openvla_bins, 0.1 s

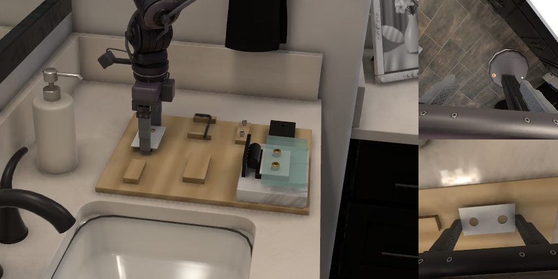R -115 -14 1375, -3 87 49, 14 -48 86, 89. L 397 120 523, -3 87 49, -51 -43 74, 110. Base. Camera 697, 3 -87 -49

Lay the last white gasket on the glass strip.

128 123 125 128 128 128 198 128 128 128 128 128 128 255 128 128 128
